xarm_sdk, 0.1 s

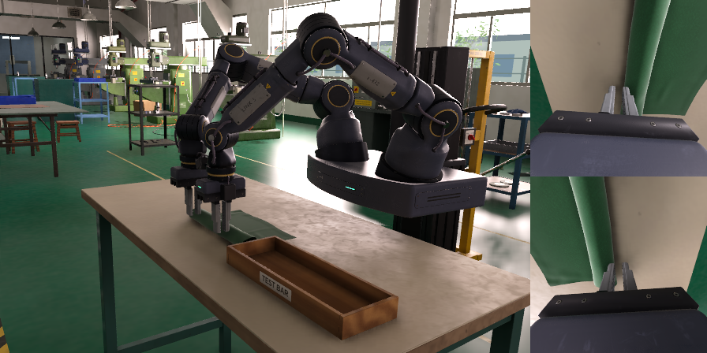R 535 -155 39, 0 0 -100, 99 12 0, 13. L 518 5 39, -1 0 -100, -99 -12 1, 13. Base. Camera 924 1024 410, -44 -87 -22, -89 45 2
right.set_servo_cartesian([535.1, -154.9, 39.1, -179.9, -0.2, 96.7])
right.set_gripper_position(99)
left.set_servo_cartesian([518.3, 4.6, 38.9, 179.6, 0.2, -82.9])
left.set_gripper_position(99)
base.move(0.0, 0.0, 0.0)

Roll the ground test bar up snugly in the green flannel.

right.set_servo_cartesian([508.7, -158.8, 39.0, -180.2, -0.1, 96.8])
left.set_servo_cartesian([491.7, 0.7, 38.6, 179.9, 0.2, -83.0])
base.move(-0.1, 0.0, 0.0)
